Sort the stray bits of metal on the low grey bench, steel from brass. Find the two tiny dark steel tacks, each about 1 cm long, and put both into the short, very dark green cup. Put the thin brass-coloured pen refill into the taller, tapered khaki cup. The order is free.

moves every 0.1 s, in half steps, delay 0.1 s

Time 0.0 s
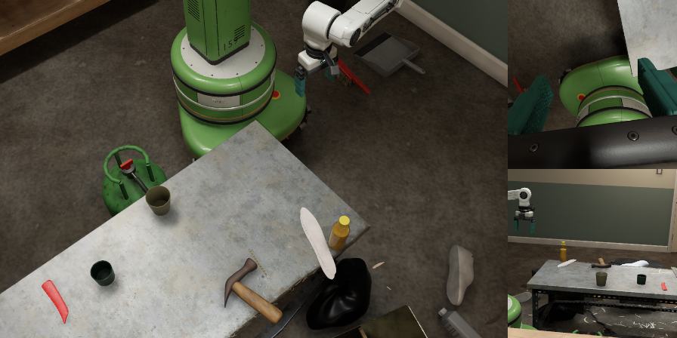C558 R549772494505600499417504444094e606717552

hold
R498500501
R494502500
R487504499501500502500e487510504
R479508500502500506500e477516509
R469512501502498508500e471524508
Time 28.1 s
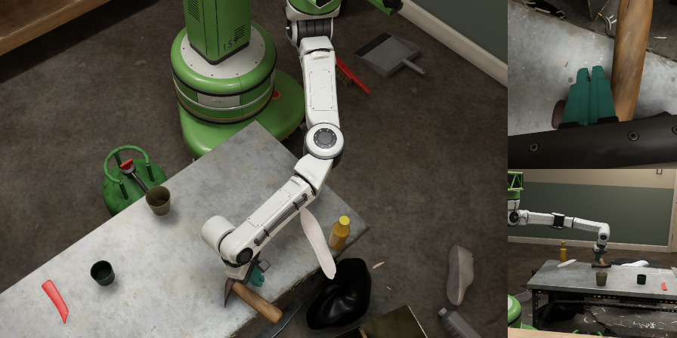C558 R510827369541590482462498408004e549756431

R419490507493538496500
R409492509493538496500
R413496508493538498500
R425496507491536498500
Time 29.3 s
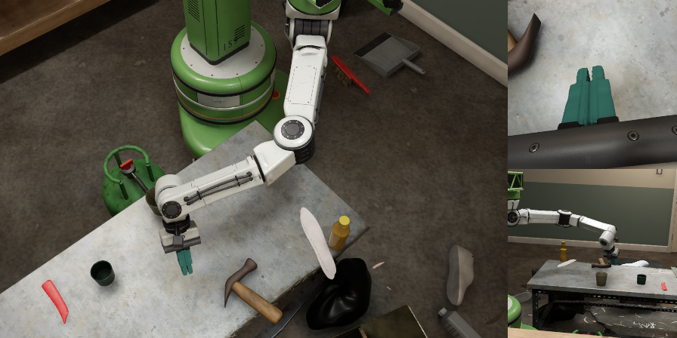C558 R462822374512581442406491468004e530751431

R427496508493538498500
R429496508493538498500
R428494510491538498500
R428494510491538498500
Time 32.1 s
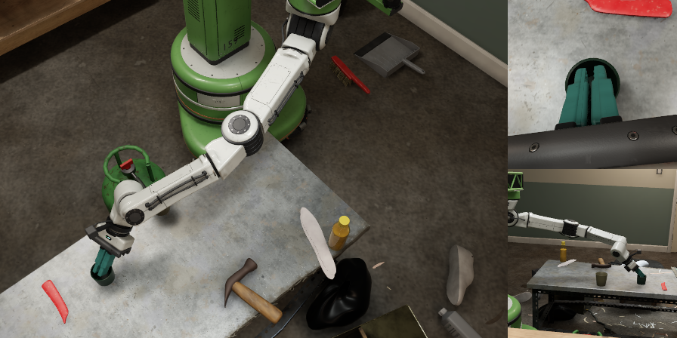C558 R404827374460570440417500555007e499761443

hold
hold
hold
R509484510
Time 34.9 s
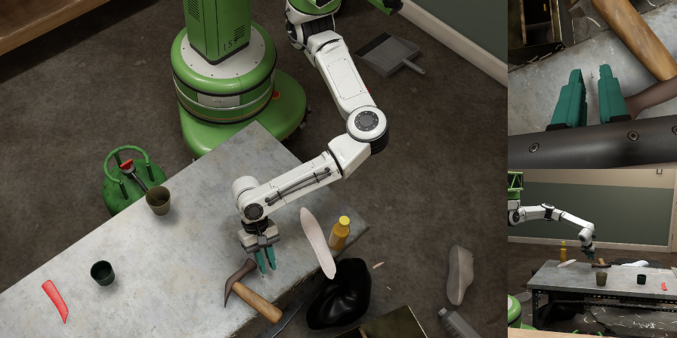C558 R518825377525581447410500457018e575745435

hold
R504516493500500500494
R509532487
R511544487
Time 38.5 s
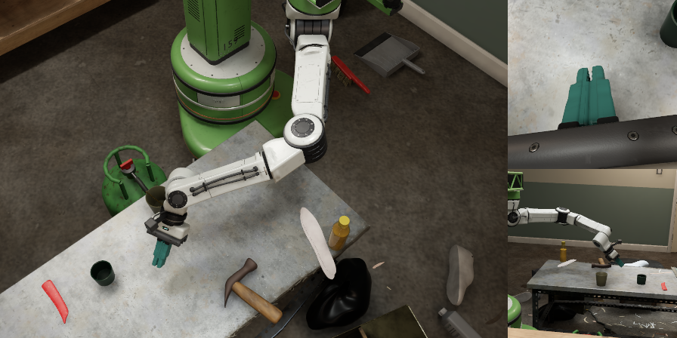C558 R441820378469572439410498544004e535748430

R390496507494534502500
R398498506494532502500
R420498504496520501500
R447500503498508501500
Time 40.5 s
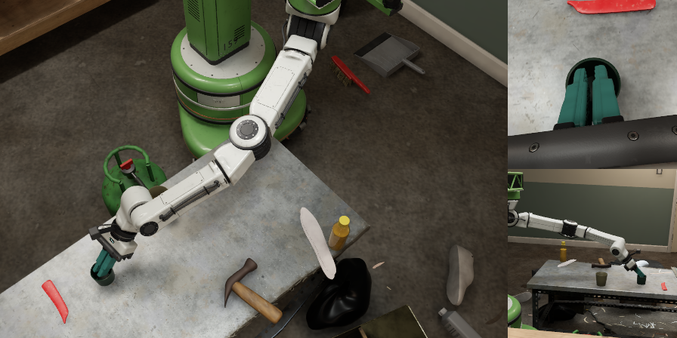C558 R404827374450570448427499569009e504763441

hold
hold
hold
R507486509
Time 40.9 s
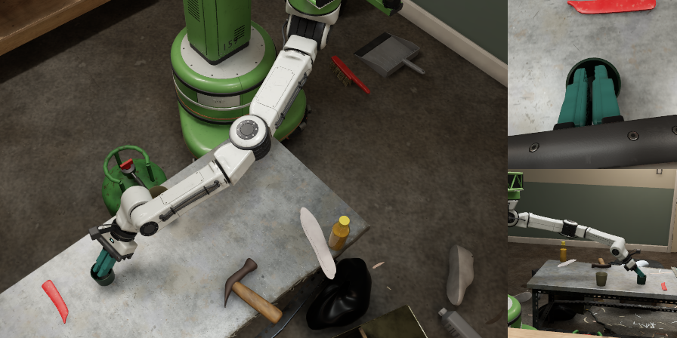C558 R404827374450570448427499569009e504763441

R515470516500500500540e529464479
R523452521505500495540
R523442523509500489540
R513438517515500487540
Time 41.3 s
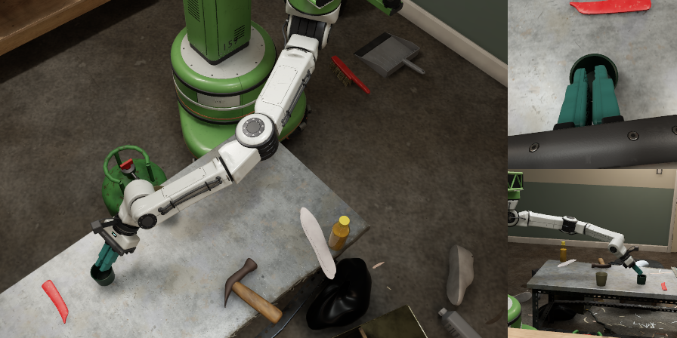C558 R407822377451571449427500569012e509757437

R504440507517500487540
R498452501511500488540
R498466501506500492540
R500482500503500497540
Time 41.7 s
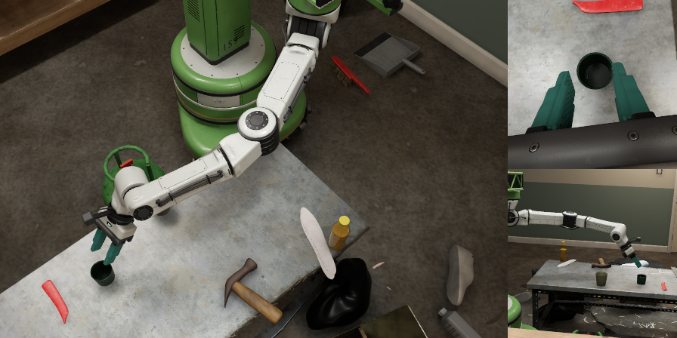C558 R409809379458579456427500569048e509750437

R500494500502500499538
R500500500
hold
hold
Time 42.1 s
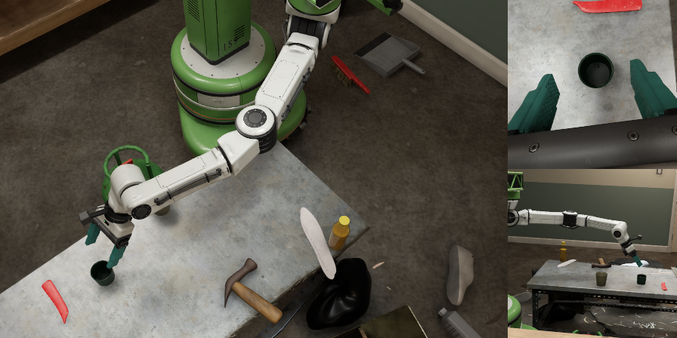C558 R409807379459581457427500569084e508749437

hold
hold
hold
hold
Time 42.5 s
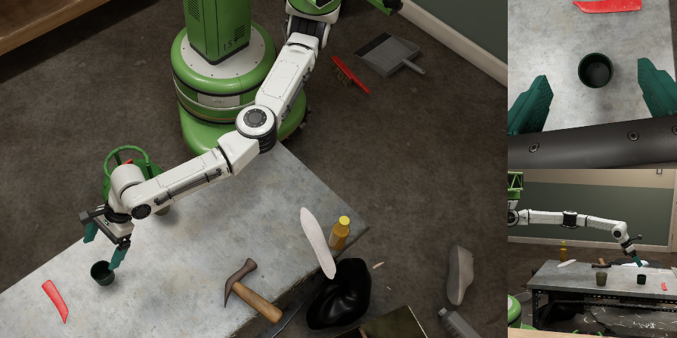C558 R409807379459581457427500569094e508749437

hold
hold
hold
hold
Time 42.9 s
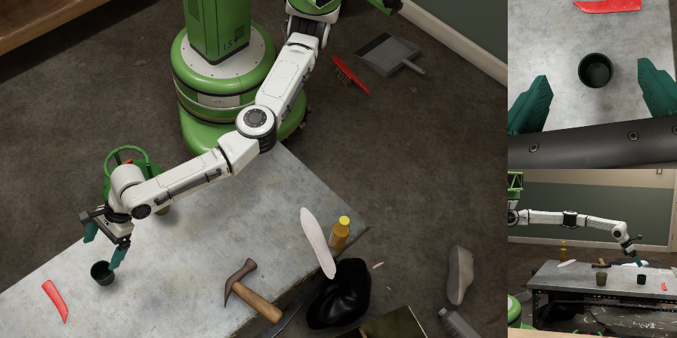C558 R409807379459581457427500569094e508749437

hold
hold
hold
hold
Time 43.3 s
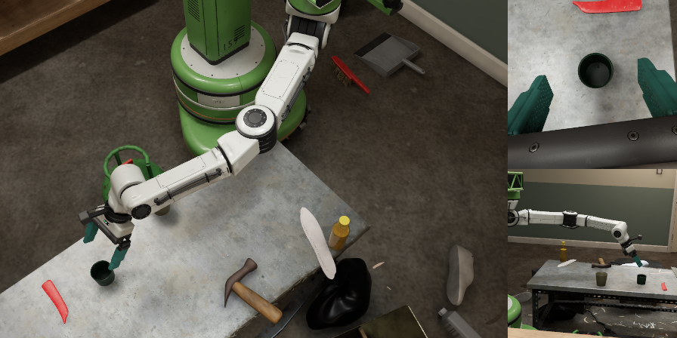C558 R409807379459581457427500569094e508749437

done
